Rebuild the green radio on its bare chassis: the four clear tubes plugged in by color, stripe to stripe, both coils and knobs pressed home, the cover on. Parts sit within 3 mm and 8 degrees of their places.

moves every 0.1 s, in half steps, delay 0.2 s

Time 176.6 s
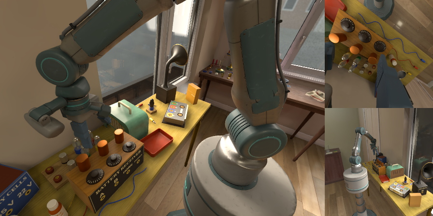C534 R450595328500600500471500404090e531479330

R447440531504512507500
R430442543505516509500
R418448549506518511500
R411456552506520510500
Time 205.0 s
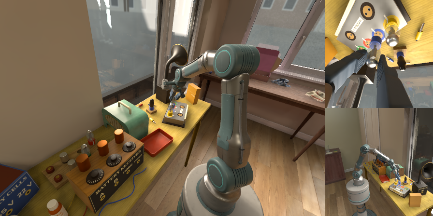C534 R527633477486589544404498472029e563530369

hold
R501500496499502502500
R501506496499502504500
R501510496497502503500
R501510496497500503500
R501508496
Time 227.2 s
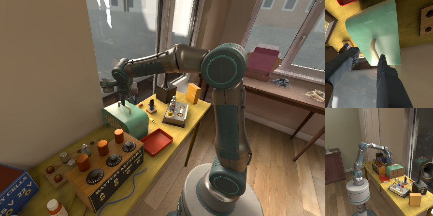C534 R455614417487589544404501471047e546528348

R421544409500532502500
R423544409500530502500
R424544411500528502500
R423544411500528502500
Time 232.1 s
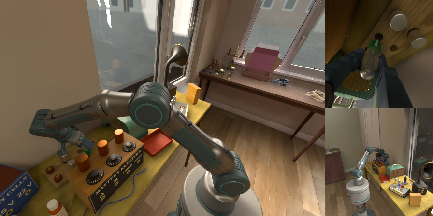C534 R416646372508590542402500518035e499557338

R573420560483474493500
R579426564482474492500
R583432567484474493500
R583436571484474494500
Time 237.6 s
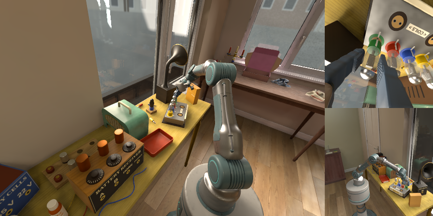C534 R535644501456590507485500401035e571555406

R501508496
R501508496
R502508498
R502510498
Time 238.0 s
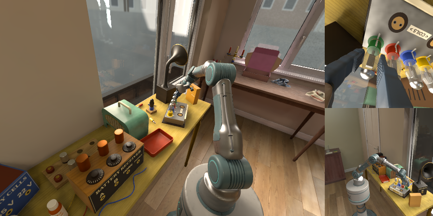C534 R535647501456590507485500401035e571556407

R502506498
R502496498
hold
hold
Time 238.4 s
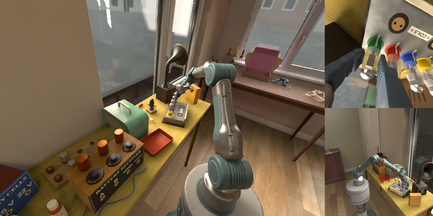C534 R535648501456589507485500401035e571557407

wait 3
R501502496
R501508496
R501514496
R502520498
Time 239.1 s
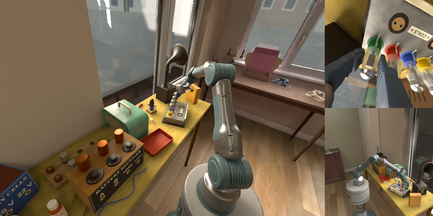C534 R535648501456590507485500401035e571557407

R502520498
hold
R501510496
R501504496
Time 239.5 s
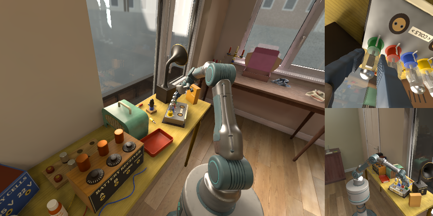C534 R535648501456589508485501401034e571557407

R501498496
R501492496
hold
hold
R501496496500500500500
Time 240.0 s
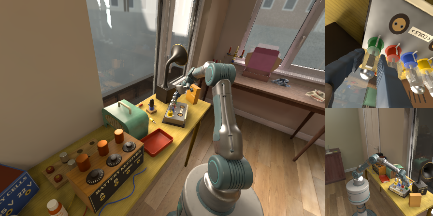C534 R535648501456590508485501401034e571556407

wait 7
R501496496500500500510
R501496496500500500508
hold
hold
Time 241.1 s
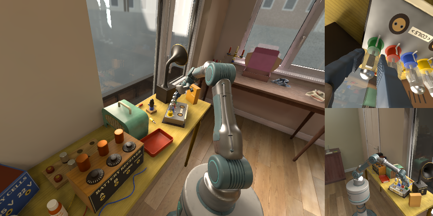C534 R535648501456590508485501401035e571556407

hold
hold
R501494494498502502500
R501476494
R501452494
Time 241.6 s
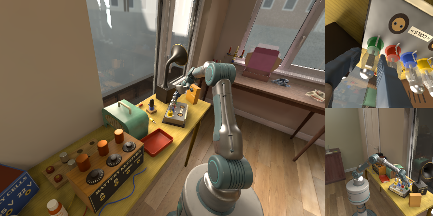C534 R535648501456590508485501401042e571556407

R499424494
R497402492
R480398475
R454412448
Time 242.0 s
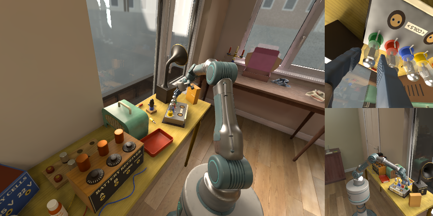C534 R535640500456589507484500401042e571553404

R430432424
R420448413500498500500
R416458412
R414464411
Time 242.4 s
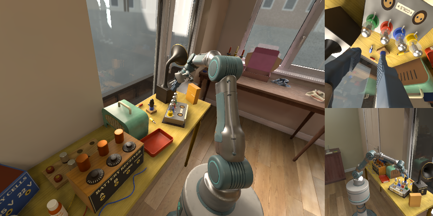C534 R526622491456589508484500401043e568544394

R413468411
R413470412
R413472411498498500500
R413472411
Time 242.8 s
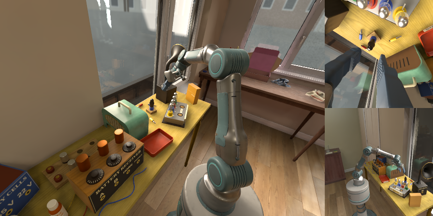C534 R508615473456589507485501401042e563535379

R413474412
R412476410
R412480410
R410488410
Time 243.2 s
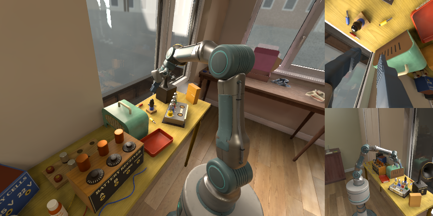C534 R490610455456590507485500401042e559530367

R410494410500498502500
R410502410
R413508409
R413516409498498502500
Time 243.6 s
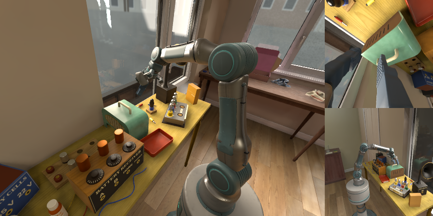C534 R471608437456590507485500401042e556528359

R413522411
R414528413
R416534412
R417538412
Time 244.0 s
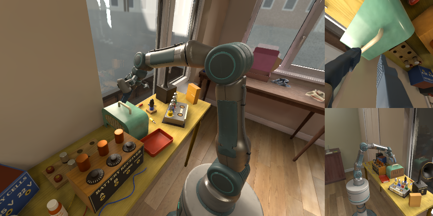C534 R453611418456589506486500401042e550528354

R419544412
R422550414
R422552418500498502500
R422552418
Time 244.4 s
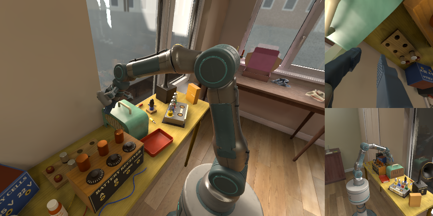C534 R435620400456589506486500401042e542530351

R423554419
R421554417
R421554419498498502500
R421552419
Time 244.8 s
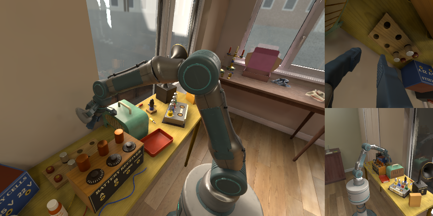C534 R418631383455589506487500401043e529535349

R426550423
R430544426
R442536441
R458530457
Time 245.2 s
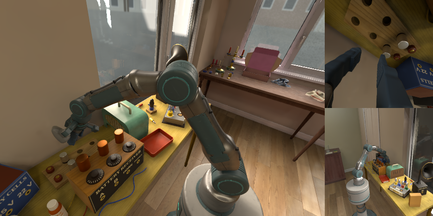C534 R402643366455589505488499401042e515543345

R477518477
R493506491
hold
hold
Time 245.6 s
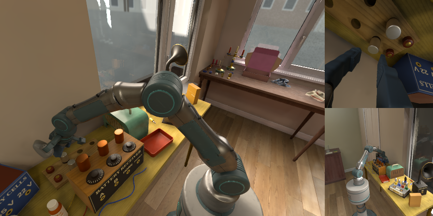C534 R392650356455589505488499401042e507550342

hold
hold
hold
R502496504
hold
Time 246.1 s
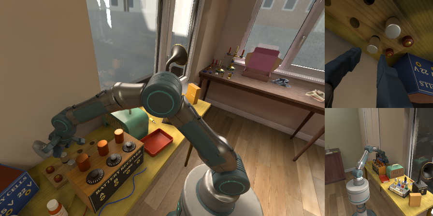C534 R392650356455589505488499401042e507550342

hold
R504498501
hold
R504500501
R504516501
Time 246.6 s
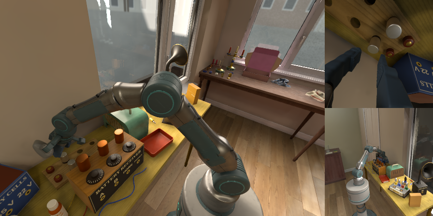C534 R392650357455589505488499401042e507550342

R504536501502500500500
R504552501
R504554500
R504546500500498500500
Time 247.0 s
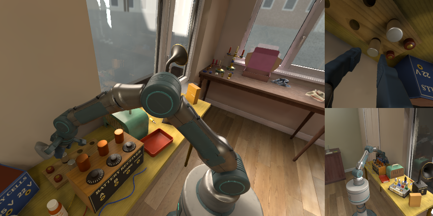C534 R392653357455589505488499401043e506551342

R504532500
R504516504
R505504506
R503498506
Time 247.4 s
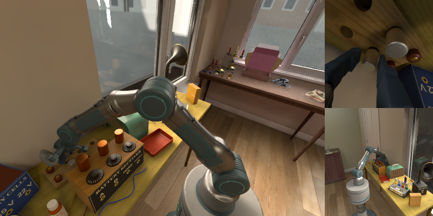C534 R393664357455589505489500401042e502555343

hold
hold
R502496500500500500460
R504496500500500500460
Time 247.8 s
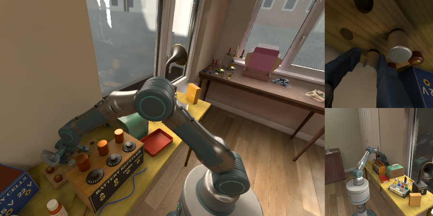C534 R393664358455589505489500401042e502555343

R504496500500500500460
R502498500500500500469
R502496500
R502488500
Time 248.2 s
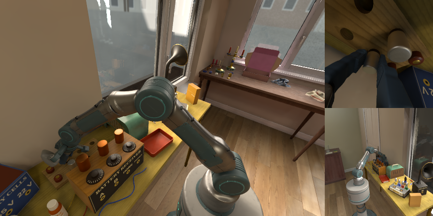C534 R393664358455589505489500401030e502555343

R502478500
R502468500
R502464500
R502466502
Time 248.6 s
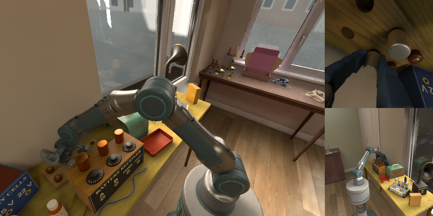C534 R393663358455589505489500401029e502554343

R502474502
R502484500
R502492500
hold
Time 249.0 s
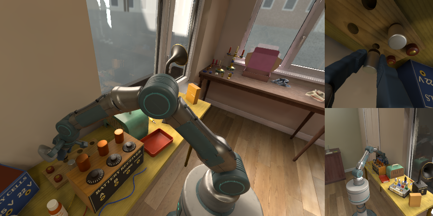C534 R393657358455589505489500401029e505552343

hold
R513478513
R523456526
R537434544
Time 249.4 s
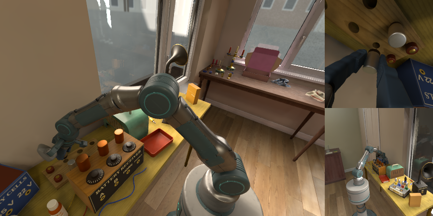C534 R393656358455589505489500401029e505552343

R548426555
R565424564500504500500
R577426566500508500500
R588434564500510500500
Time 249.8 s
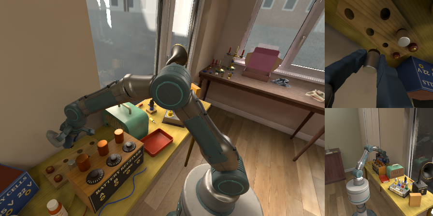C534 R401643367454589505489500401029e513545345

R595442562500510498500
R600448559500512498500
R604452559502514498500
R607456556502514498500
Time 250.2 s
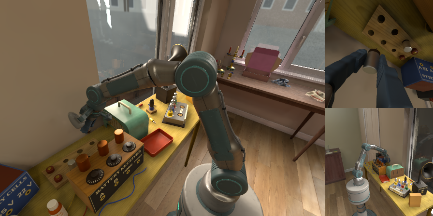C534 R419630381455589508482499402029e529535347

R609460555500514498500
R609464555500514498500
R609470557499516498500
R612476555501516497500
